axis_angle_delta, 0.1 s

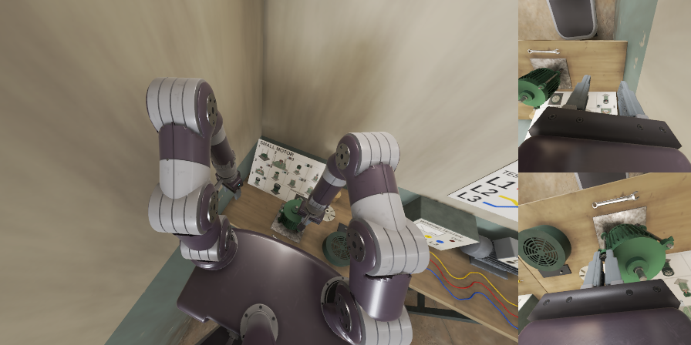R 326 -64 191, 0 0 -100, 11 99 0, 9. L 284 264 298, 0 0 -100, 28 96 0, 50. Base. Camera 9 29 949, 52 21 -83, 38 -92 0

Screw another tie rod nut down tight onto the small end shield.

right position: -0.1 0.0 0.0; rotation: 0.00 0.00 -1.00 28.0; gripper: 0.8
left position: 0.0 0.0 0.0
base: 0.0 0.0 0.0
